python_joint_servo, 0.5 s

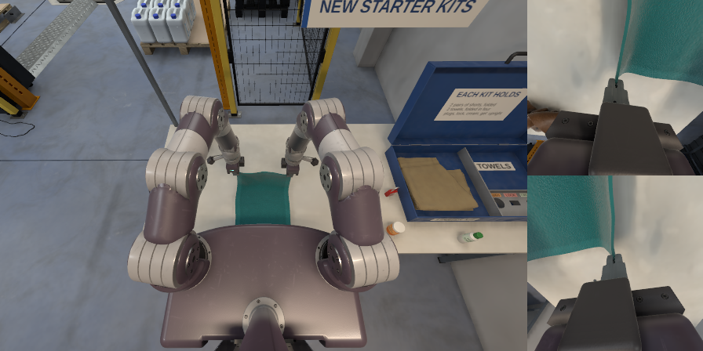R joints -10 60 25 78 0 17 -80, 465 -121 898, -1 0 -100, 100 0 -1, 2. L joints -9 64 18 82 0 16 -82, 473 126 899, 1 0 -100, -100 0 -1, 3. Torso joints 894. Base. Head 0 62. Camera 8 0 1750, 47 0 -88, 0 -100 0
right.servo_j([-0.168, 1.055, 0.441, 1.358, -0.005, 0.293, -1.395])
right.gripper.move(0.002)
left.servo_j([-0.151, 1.118, 0.312, 1.430, 0.007, 0.272, -1.430])
left.gripper.move(0.003)
torso.move(0.894)
base.move(0.000, 0.000, 0.000)
head.move(-0.001, 1.084)

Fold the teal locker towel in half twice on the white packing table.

right.servo_j([-0.200, 0.806, 0.598, 1.640, -0.075, 0.055, -1.301])
right.gripper.move(0.000)
left.servo_j([-0.177, 0.892, 0.435, 1.743, -0.028, 0.010, -1.369])
left.gripper.move(0.000)
